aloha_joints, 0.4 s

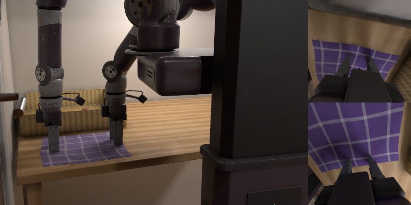R joints -61 72 19 52 0 37 -34, 303 251 13, 0 1 -100, 100 8 0, 49. L joints 48 48 38 89 -2 5 48, 285 445 13, 0 1 -100, 100 8 0, 48. Torso joints 777. Base. Camera -738 386 379, 94 -24 -23, -24 -97 1
[0.845, 0.838, 0.658, 1.555, -0.030, 0.080, 0.840, 0.51, -1.064, 1.252, 0.340, 0.904, 0.004, 0.640, -0.592, 0.53, 0.777, 0.000, 0.000, 0.000]

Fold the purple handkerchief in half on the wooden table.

[0.841, 0.848, 0.652, 1.548, -0.029, 0.086, 0.843, 0.40, -1.061, 1.265, 0.336, 0.894, 0.005, 0.641, -0.595, 0.42, 0.777, 0.000, 0.000, 0.000]
